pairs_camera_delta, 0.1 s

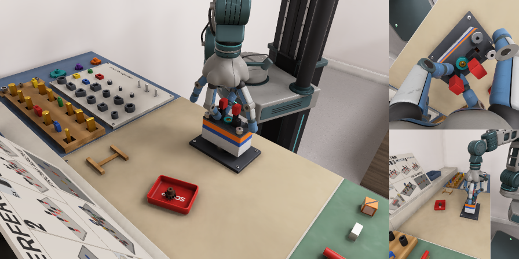R 70 -46 774, -3 80 60, -68 42 -60, 10, tips 0 -14 156, 98 0 156, 0 15 156, -98 0 156. Base. Camera 537, 3 -80 -60

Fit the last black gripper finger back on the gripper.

position x=+0 y=-3 z=-2 rotation rx=+0.2 ry=+0.0 rz=+0.0 grip=-10 thumb thumb_x=+0 thumb_y=+26 thumb_z=-17 index index_x=+0 index_y=+0 index_z=+0 middle middle_x=+0 middle_y=-40 middle_z=-33 ring ring_x=-1 ring_y=+0 ring_z=+0 | base forward=+0 left=+0 turn_left=+0.0
